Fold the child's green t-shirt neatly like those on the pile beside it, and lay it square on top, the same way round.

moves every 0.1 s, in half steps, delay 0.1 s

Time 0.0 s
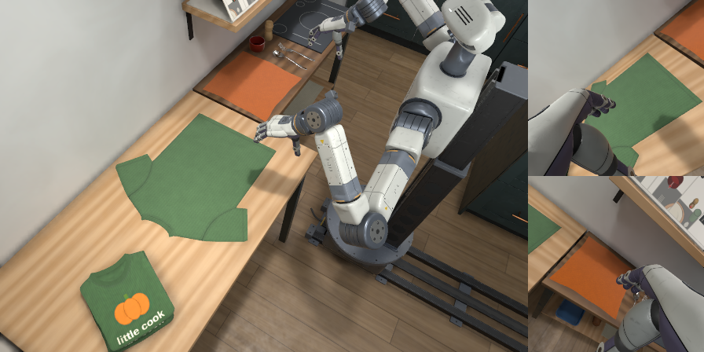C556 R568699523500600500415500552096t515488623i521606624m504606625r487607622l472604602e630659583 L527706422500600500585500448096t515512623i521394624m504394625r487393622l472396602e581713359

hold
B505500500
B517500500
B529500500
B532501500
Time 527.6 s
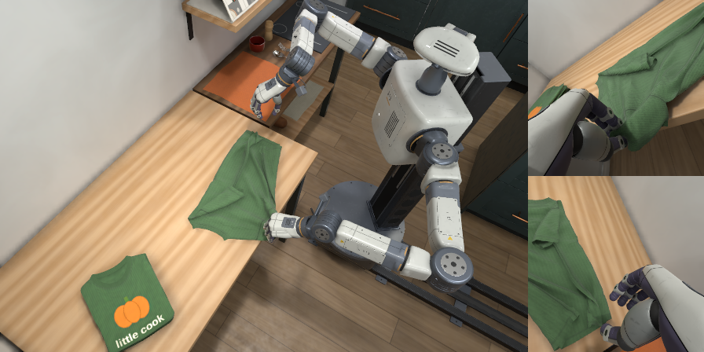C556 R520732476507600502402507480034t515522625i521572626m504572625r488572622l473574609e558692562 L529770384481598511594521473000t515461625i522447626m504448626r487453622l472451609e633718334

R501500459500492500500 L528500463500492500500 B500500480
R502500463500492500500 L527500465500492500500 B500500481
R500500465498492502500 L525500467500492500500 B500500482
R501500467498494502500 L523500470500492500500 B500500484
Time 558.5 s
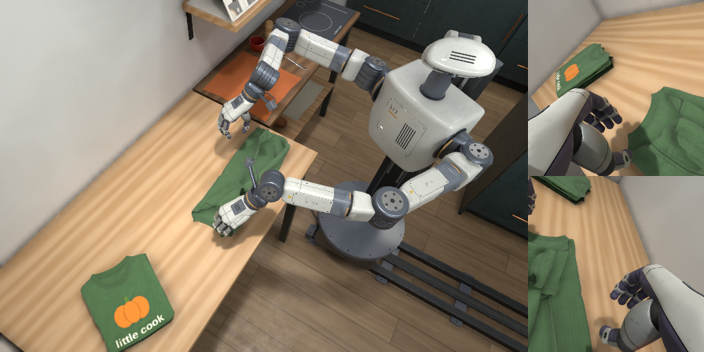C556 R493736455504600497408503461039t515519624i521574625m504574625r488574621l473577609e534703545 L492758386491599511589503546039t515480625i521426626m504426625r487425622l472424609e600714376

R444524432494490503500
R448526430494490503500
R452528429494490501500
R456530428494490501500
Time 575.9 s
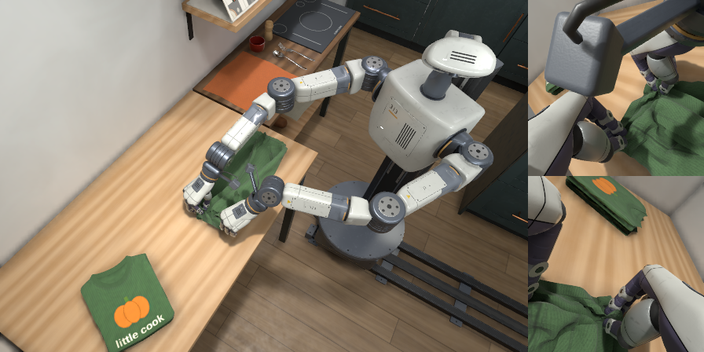C556 R466776402502600492422497437002t515530624i521546624m505548625r487547622l473549610e531722489 L492768388491599511589503545000t515461625i521450626m504450625r487453622l473451609e600721376

R496510501
Rt503530488
Rt503531488
R498512500
hold
hold
R496510501
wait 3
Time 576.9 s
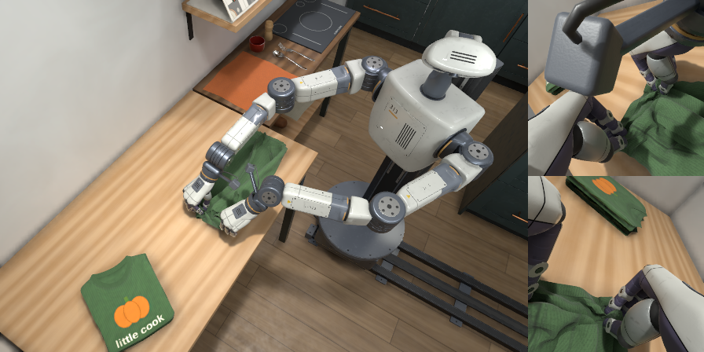C556 R466776402502600492422497437002t515530624i521547624m502547625r487547622l473549610e531722488 L492768388491599511589504545000t515461625i521450626m504450625r487453622l473451609e600721376

hold
R498512500
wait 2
R499504504 L498500500
R499494506 L498494502
R500484510 L501488506
R502476512m502491495 L503486508
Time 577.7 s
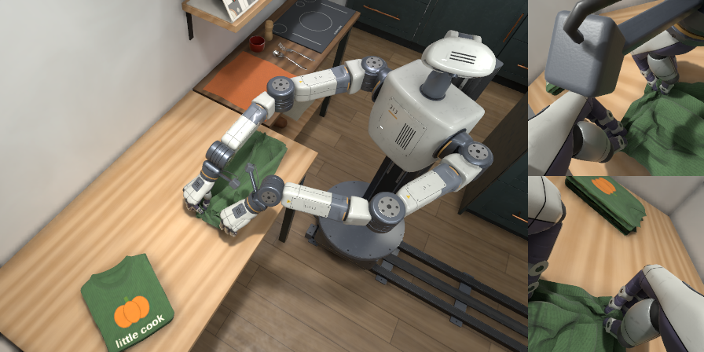C556 R466774403502600493422497437002t515530624i521547625m502547625r487547622l473549610e530721491 L492767388491599511589503545000t515461625i521450626m504450625r487453622l473451609e601721376

R504468512 L503484508e498484498
R504466512 L503482508
R504468510 L503482508
R502470512 L503486508
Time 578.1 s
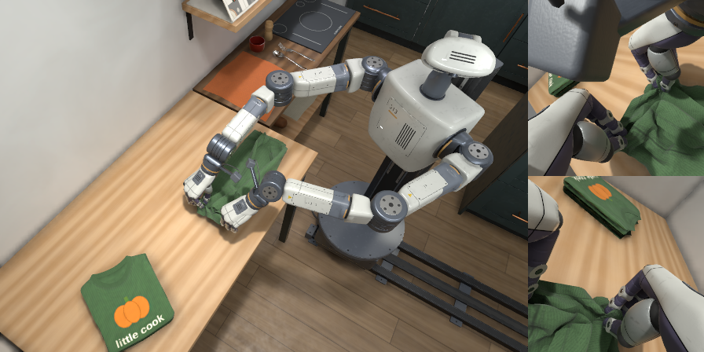C556 R467768405502600492422497437001t515530624i521547625m502547625r487547622l473549610e530719494 L493764389491599511589504545000t515461625i521450626m504450625r487453622l473451609e601718375

R503474508 L501486508
R503478508 L501488506
hold
R500496502
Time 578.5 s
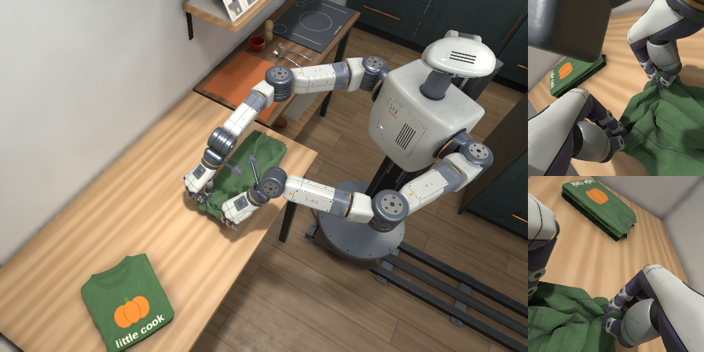C556 R468763407502600492422497437001t515530624i521547625m502547625r487547622l473549610e529716497 L493761391491599511589503545000t515461625i521450626m504450625r487453622l473451609e601717375

hold
hold
hold
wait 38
R503492506 L503492508498500502500
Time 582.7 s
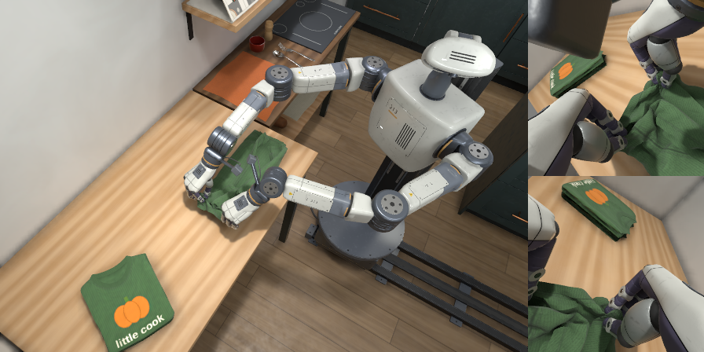C556 R468763407502600492422497437001t515530624i521547625m502547625r487547622l473549610e529716497 L493761391491599511589503545000t515461625i521450626m504450625r487453622l473451609e601717375

R506486513496500501500 L509486515
R510478521494500503500 L512478520496500503500
R512474524492502503500 L514476522495502505500
R513470526492502503500 L514472526495502505500
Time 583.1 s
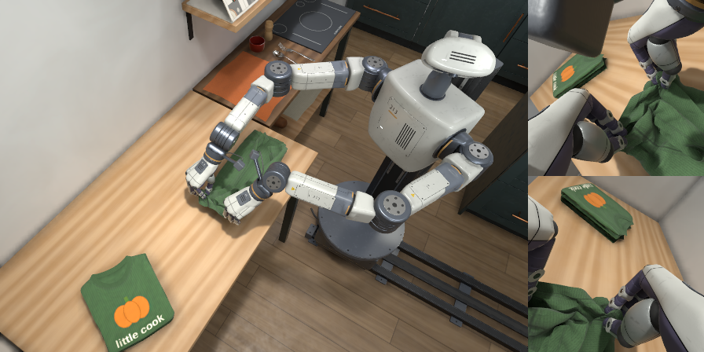C556 R469759410500599489422493438001t515531624i521547625m502547625r487547622l473549610e528714504 L495757395488599509589507544000t515461625i521450626m504450625r487453622l473451609e602715373

R514470526492500503500i498484492 L516472526497502505500
R515470528492500503500 L517468530497502505500
R515470528492500503500 L517470530495502505500
R513470526492500503500 L515472528495502505500
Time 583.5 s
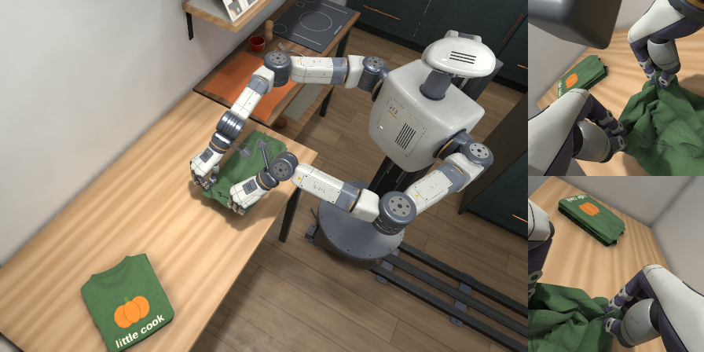C556 R472754415498599484422488439001t515531624i521547625m502547625r487547622l473549610e527713512 L498752399485599506590511543000t515461625i521450626m504450625r487453622l473451609e603713371

R512472524492500503500 L514474524497502505500
R512476520494502503500 L512476520497500505500e504478497
R509482515496502501500 L509482517496500503500e502482500
R506490509498500500500 L506490511
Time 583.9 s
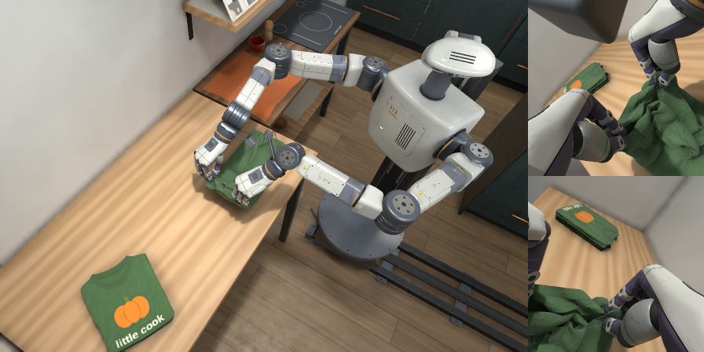C556 R474749419495598480422483440001t515531624i521547625m502547625r487547622l473549610e527712520 L501747404482598503589515542000t515461625i521450626m504450625r487453622l473451609e604709370

hold
hold
hold
hold
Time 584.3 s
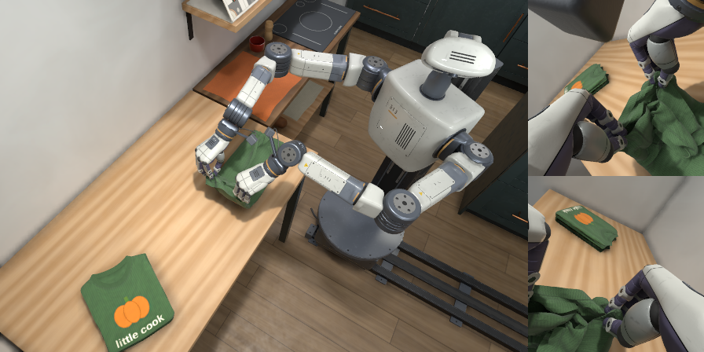C556 R475748420495598479422483440001t515531624i521547625m502547625r487547622l473549610e527711522 L501746405482598503590516542000t515461625i521450626m504450625r487453622l473451609e604708370

hold
R503494508498500500500 L504494510498500502500
R507490517496500503500 L509488517
R513484526494500503500 L514482526496502503500
R515482530494500503500 L517480530495502505500
